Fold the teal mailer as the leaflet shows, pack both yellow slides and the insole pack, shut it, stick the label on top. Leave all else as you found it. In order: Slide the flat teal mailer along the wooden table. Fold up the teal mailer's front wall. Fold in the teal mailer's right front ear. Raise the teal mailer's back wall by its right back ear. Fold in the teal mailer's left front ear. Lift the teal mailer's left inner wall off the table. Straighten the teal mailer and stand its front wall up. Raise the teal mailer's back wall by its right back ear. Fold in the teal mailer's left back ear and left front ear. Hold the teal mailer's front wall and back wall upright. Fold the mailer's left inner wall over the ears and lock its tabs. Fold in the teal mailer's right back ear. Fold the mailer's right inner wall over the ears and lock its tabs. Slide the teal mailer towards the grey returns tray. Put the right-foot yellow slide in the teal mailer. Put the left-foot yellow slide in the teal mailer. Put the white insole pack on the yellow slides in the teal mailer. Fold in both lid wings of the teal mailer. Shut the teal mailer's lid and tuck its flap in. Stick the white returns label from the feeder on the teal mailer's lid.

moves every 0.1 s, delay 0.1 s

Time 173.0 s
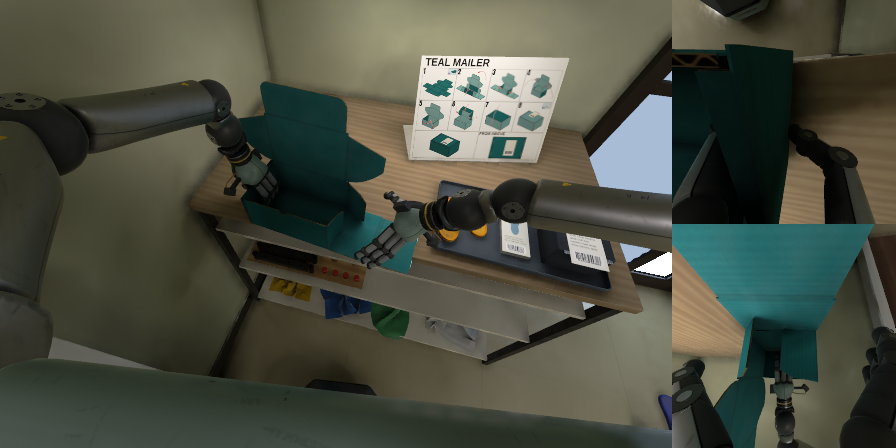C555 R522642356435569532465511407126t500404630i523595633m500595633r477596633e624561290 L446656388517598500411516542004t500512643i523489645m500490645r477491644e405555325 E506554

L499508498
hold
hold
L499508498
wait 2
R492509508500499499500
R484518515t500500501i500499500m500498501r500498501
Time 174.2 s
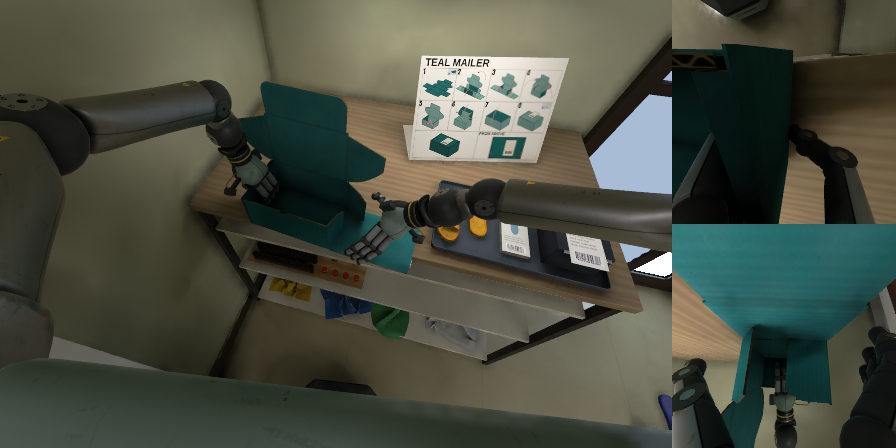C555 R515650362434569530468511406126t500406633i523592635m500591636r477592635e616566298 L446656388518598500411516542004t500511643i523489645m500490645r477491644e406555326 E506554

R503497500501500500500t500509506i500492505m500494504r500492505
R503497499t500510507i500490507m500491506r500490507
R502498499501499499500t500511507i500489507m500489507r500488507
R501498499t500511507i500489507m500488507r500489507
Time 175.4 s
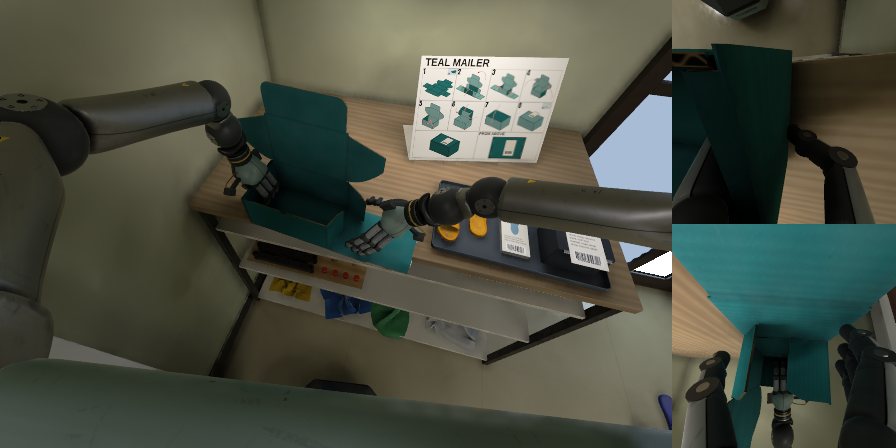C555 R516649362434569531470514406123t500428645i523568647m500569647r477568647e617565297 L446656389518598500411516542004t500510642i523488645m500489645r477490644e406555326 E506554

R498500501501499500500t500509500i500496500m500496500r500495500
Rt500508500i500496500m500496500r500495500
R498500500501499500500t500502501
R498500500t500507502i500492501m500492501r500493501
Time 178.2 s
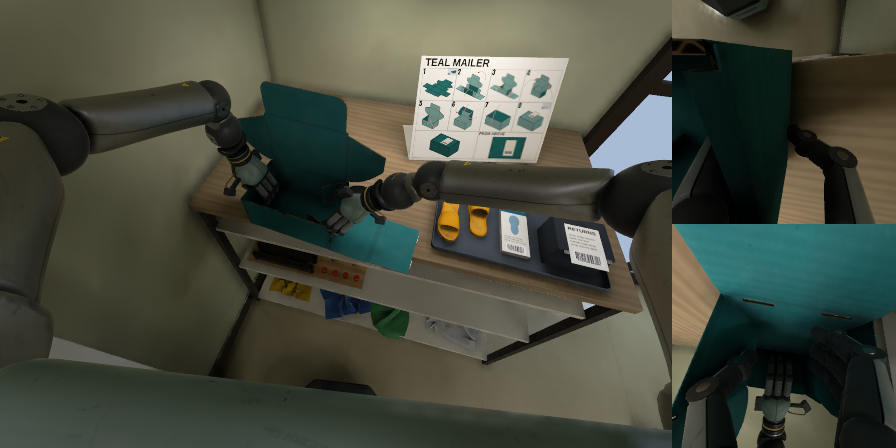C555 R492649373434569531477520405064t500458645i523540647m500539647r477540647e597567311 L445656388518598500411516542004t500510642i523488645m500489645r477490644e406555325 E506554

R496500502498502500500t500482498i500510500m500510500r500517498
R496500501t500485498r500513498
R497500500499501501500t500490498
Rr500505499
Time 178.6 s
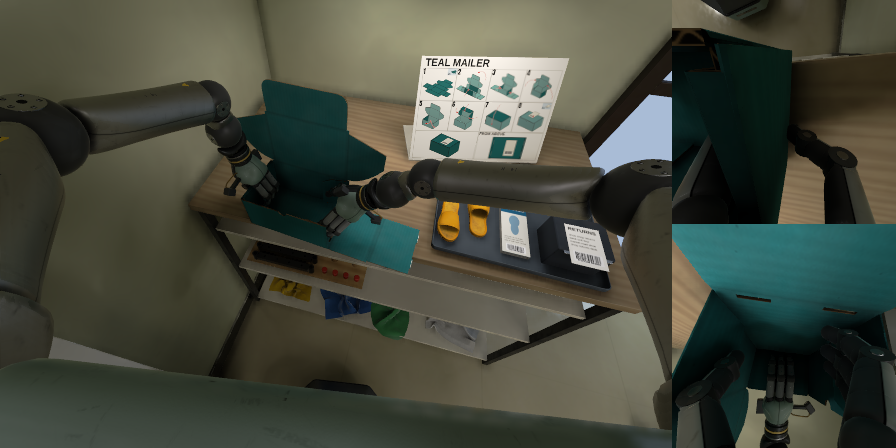C555 R490649373435569530475518405091t500443645i523551647m500551647r477556646e595567312 L446656388518598500411516542004t500510642i523488645m500489645r477490644e406555325 E506554

Rt500495499r500503500
R500499501t500497500r500502500
R501496500t500502500i500499499m500499499r500499500
R506478497501499499500t500509501i500495500m500496500r500493501
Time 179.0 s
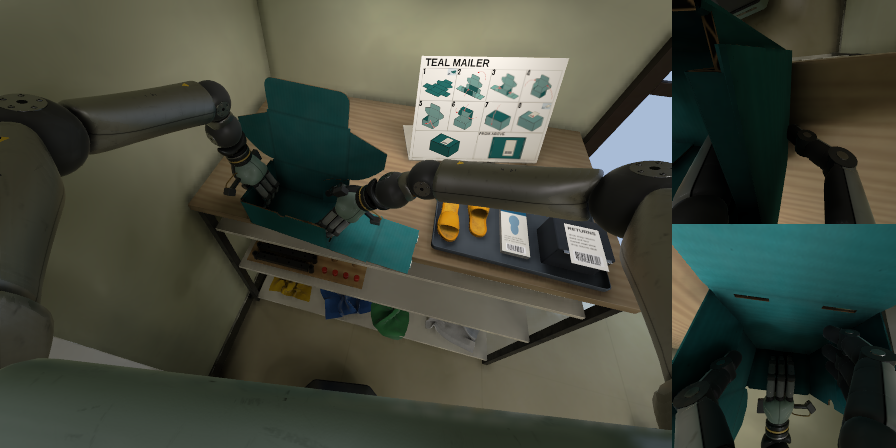C555 R490649373434569531474518405094t500441644i523552647m500552647r477558646e595568312 L446656389518598500411516542004t500510642i523488645m500489645r477490644e406555326 E506554

R513459493502498499500t500513501i500492500m500492500r500489501
R516450490502498499500t500513500i500490500m500490500r500487500
R517452487t500509500i500489500m500488500r500488500e524470489
R519464480499503501500t500506500i500488500m500488500r500489500e527479484
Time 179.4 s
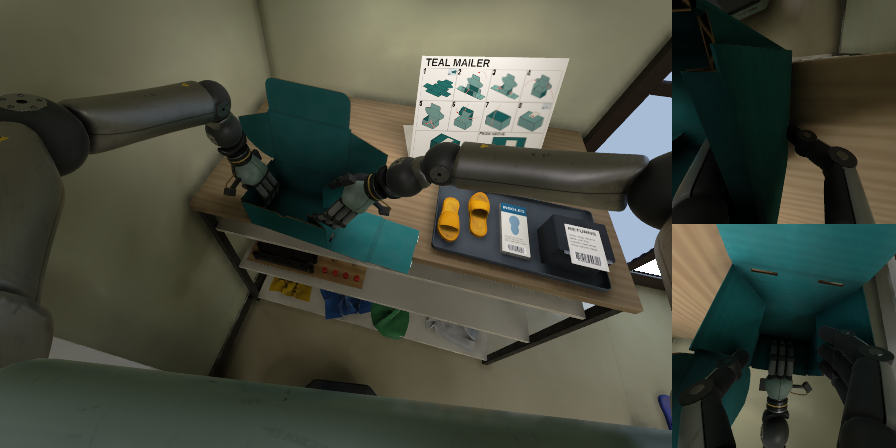C555 R495634371434569531476520405077t500451645i523545647m500546647r477548647e602559309 L446656388518598500411516542004t500510642i523488645m500489645r477490644e406555325 E506554

R522479471497508504500t500505500i500488500m500488500r500489500e532492477 L500507498
R525493461495514506500t500506500i500488500m500488500r500488500e535502471 L500505498
R527502455493517507500t500508500i500488500m500488500r500488500 L500503498
R526505454493518507500t500510500i500488500m500488500r500488500 L499502498501500500500
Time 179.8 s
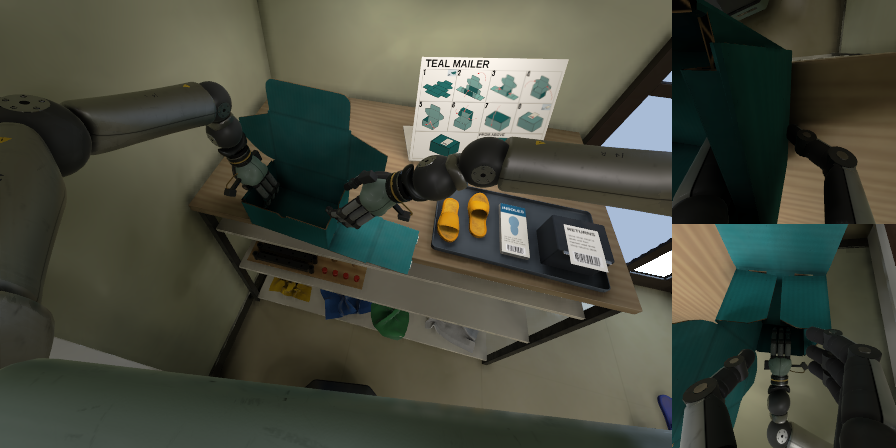C555 R504625359435567537464516408057t500457645i523532647m500532647r477535647e616555299 L446657388518598500411516542004t500510642i523488645m500489645r477490644e406555326 E506554

R525508454493518507500t500512500i500488500m500488500r500488500 L499503498501501500500
R520515457496515507500t500512500i500495500m500495500r500488500 L498503497500502500500
R516523460499511508500t500512500i500495500m500494500r500495500 L498503497500502500500
R511532465502506508500t500512500i500497500m500497500r500495500 L497503497500502500500
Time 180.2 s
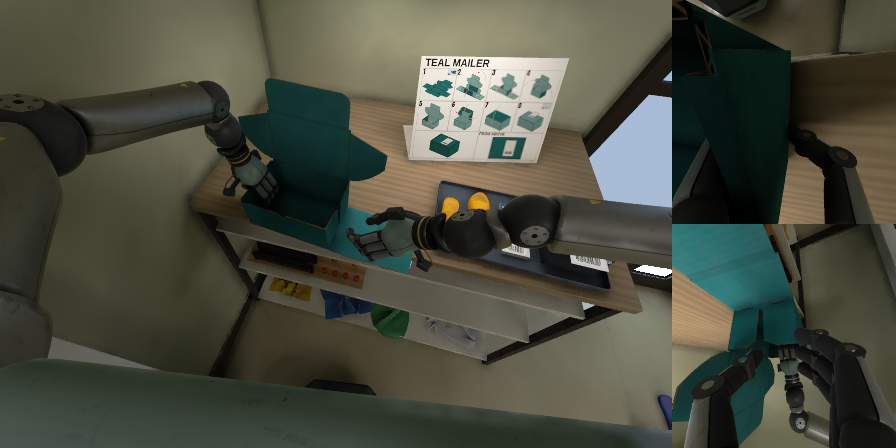C555 R515629340439564547441503419033t500468645i523519647m500519647r477521647e630561283 L445656388518598500411516543004t500510642i523487645m500489645r477490645e405555325 E506554

R508540468505503508500t500503500i500499500m500499500r500499500e509533468 L497503496
R506544469506502508500t500506498i500495499m500495499r500494499 L497503496500501501500
R505545471507502507500t500501500i500499500m500499500r500499500
R505546476507501506500t500505500r500499500 L498505497
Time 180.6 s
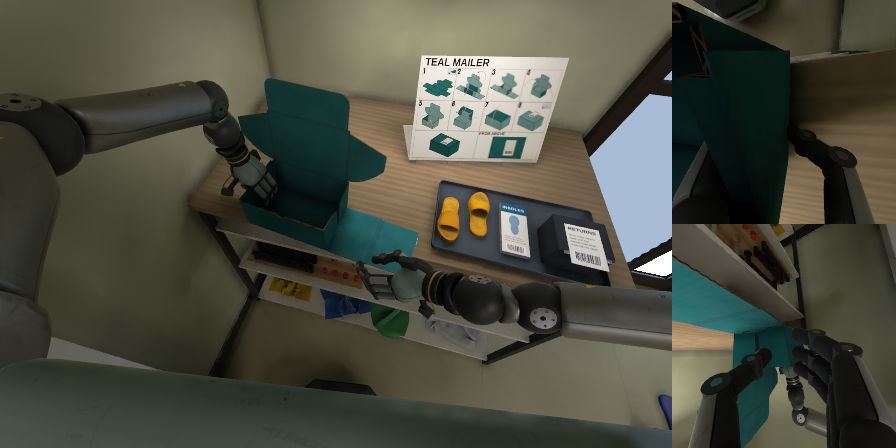C555 R519644326435554554436499423022t500477645i523517647m500517647r477517647e634574269 L445656388518598500412516545004t500510642i523487645m500489645r477490645e404555325 E506554

R504547482505501505500t500503501 L498507497
R503547493503501503500t500502500e486527502 L498508497
R502544502t500506498i500497499m500497499r500497499e485522508 L498509497499500500500
R501528504t500502500i500501500m500501500r500501500e490513506
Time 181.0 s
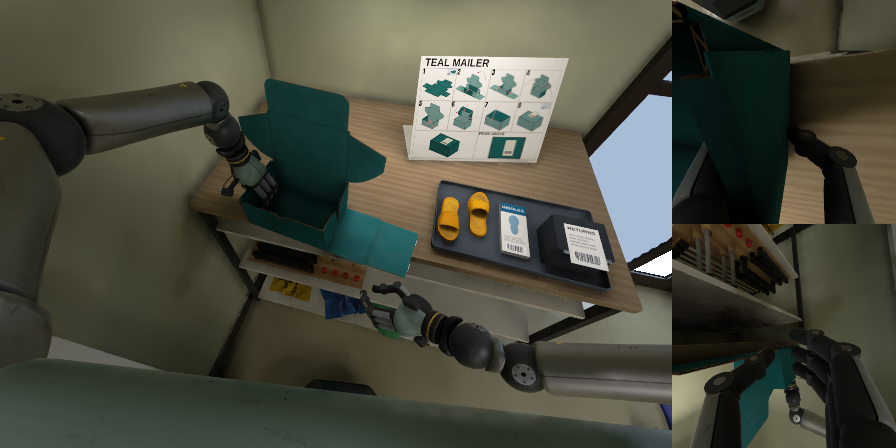C554 R521665319433546558435500424017t500481645i523516647m500515647r477515647e630588265 L445656388518598500412516546004t500510642i523487645m500489645r477490645e405555325 E506554

Ri500501500m500501500r500501500
R500500500
hold
R500499502
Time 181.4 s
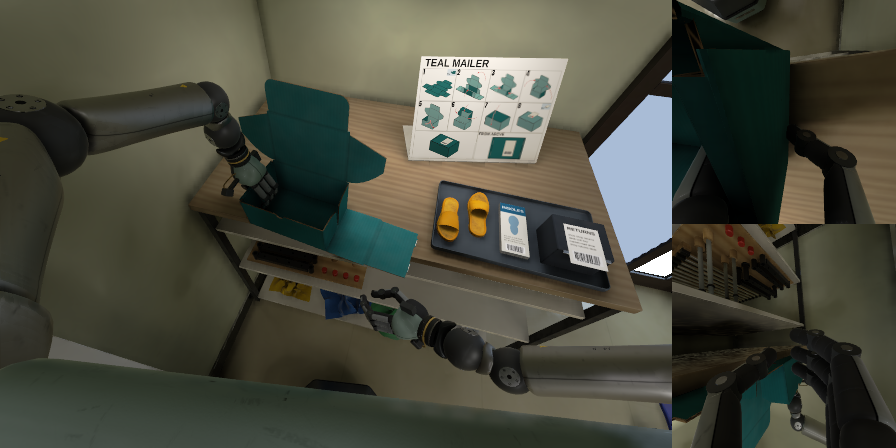C554 R522672320432545558435500424015t500483645i523516646m500516647r477516646e628592266 L445657388518598500412516546004t500510642i523487645m500489645r477490645e405555326 E506554

R505500513
R511500524500499500500
R514499529
R515500530500499500500
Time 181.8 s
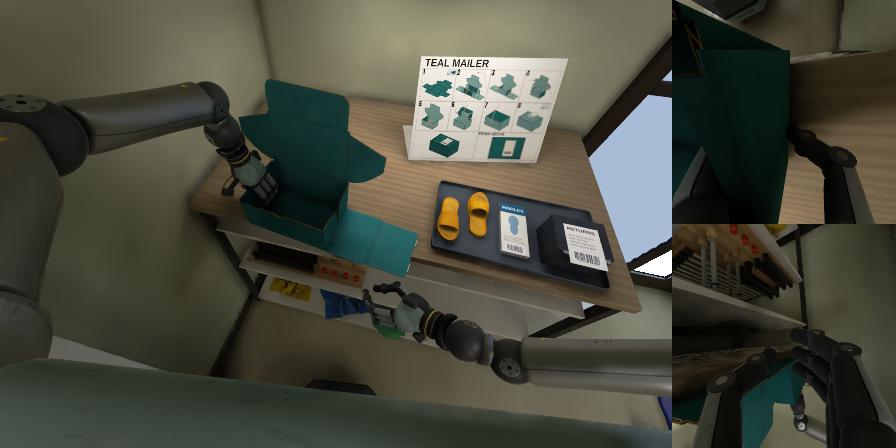C554 R524672325432545558435500424016t500483645i523516646m500516647r477516646e628590267 L445657389518598500412516546004t500510642i523487645m500489645r477490645e405555326 E506554

R514500531500499500500
R513498527e500491511
R511487519
R508475509500501499500
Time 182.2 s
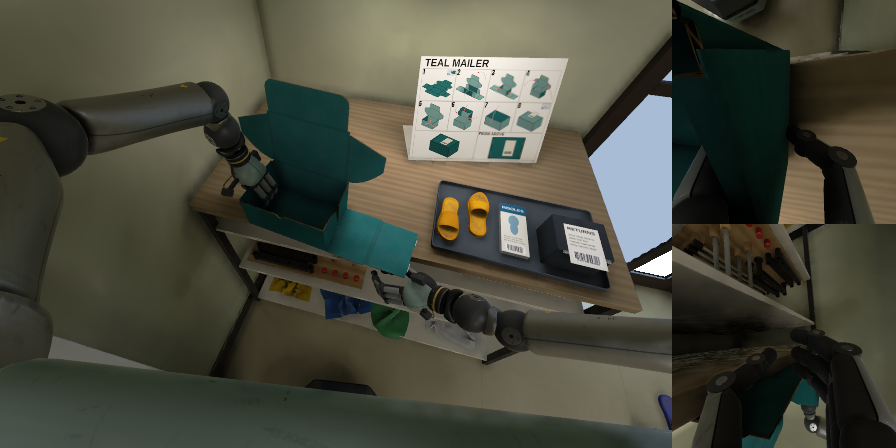C554 R530672338431545557436500423016t500483645i523516646m500516647r477516646e628586271 L445656388518598500412516546004t500510642i523487645m500489645r477490645e405555326 E506554

R506467504499503499500
R505462505499504499500
R501462504497505498500r500499500
R499462505495507497500t500497500i500502500m500502500r500501500
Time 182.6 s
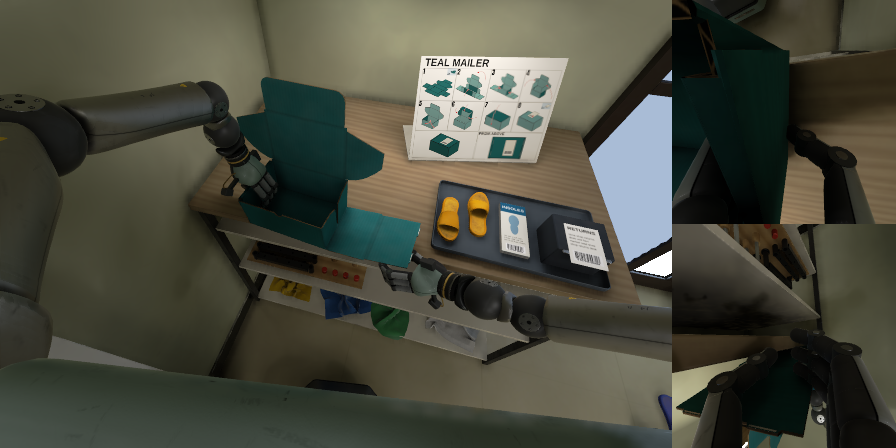C554 R534659341434546559433500426015t500483645i523516646m500516647r477517647e633578268 L445656389518598500412516546004t500510642i523487645m500489645r477490644e405555326 E506554

R495463508494508497500t500494500i500505500m500505500r500505500
R492465510494510497500t500494500i500506500m500506500r500506500e500484511
R487468512493513499500t500495500r500506500e495487520
R482471514491515501500 Lt500482490i500509497r500506498
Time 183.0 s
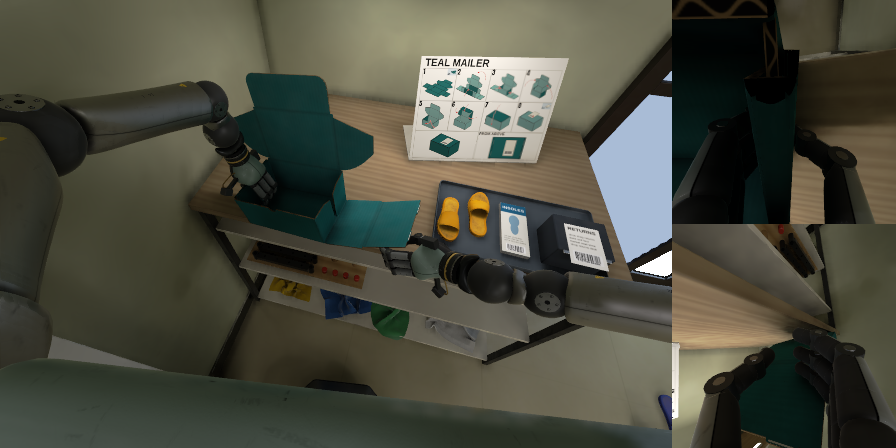C554 R533643344444554563424497435023t500479645i523520646m500520647r477521647e636571268 L444656389518598500412516545004t500511643i523487645m500489644r477491644e405555325 E506554

R480472515491516501500i500501500
R480472515491516501500t500498500i500502500m500502500r500503499
R480480514491515503500t500495500i500505500m500505500r500506499
R479488514490514506500t500492500i500508500m500508500r500510499
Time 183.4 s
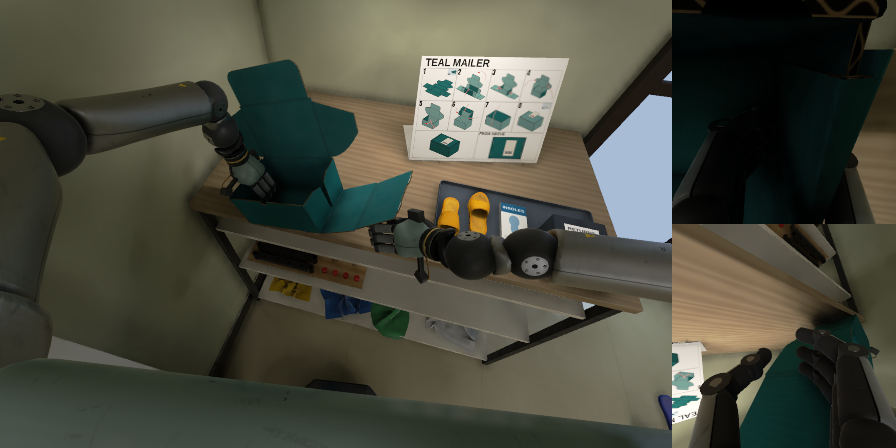C555 R525631350458561567412489455028t500476645i523522647m500522647r477524647e630566281 L444656389518598500412516545004t500512643i523488644m500490644r477492643e405555325 E506554

R478492513490514508500r500510500
R478492513490514508500r500508500
R478493513489514507500t500497500
R479493513489514507500t500498500i500502500m500502500
